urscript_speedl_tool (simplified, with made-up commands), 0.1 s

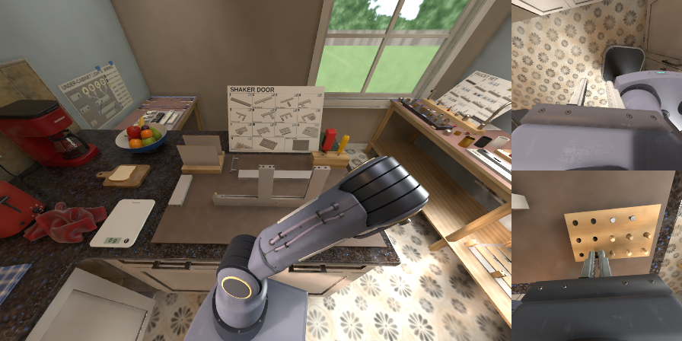R 377 631 345, 1 100 0, 100 -1 -2, 6. L -314 468 -332, 0 100 0, 28 0 96, 36. Base. Head -73 45. Camera 1594, 0 70 71, 100 0 0

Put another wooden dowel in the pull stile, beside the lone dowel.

right: speedl(in_tool([0.001, -0.003, -0.084, 0.00, 0.00, 0.00]), a=5)
right: rq_move(255)
left: speedl(in_tool([0.000, 0.000, 0.000, 0.00, 0.00, 0.00]), a=5)
left: rq_move(172)
set_base([0.000, 0.000, 0.00])
set_head([0.00, 0.00])
